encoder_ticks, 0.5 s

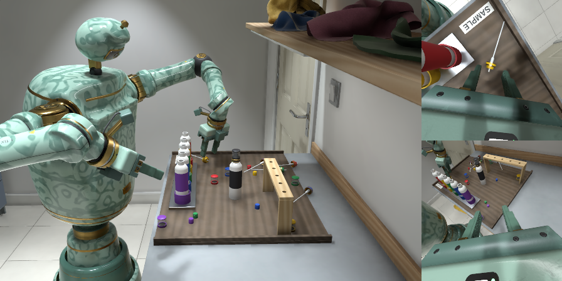R joints 102 104 -80 124 -65 69 -65, 387 -332 224, 42 70 -57, 86 -51 1, 46. L joints 120 46 -121 119 138 -104 63, 375 248 59, -25 18 -95, 57 82 1, 46. Torso joints 303. Base. Camera 715 -1080 570, -23 92 -32, 97 24 0
3207,3234,1136,3464,1303,2830,1307,46,3409,2575,675,3399,3617,868,2767,46,303,0,0,2048

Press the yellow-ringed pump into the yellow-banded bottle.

3207,3234,1136,3464,1303,2830,1307,46,3406,2560,681,3407,3614,856,2741,34,303,0,0,2048
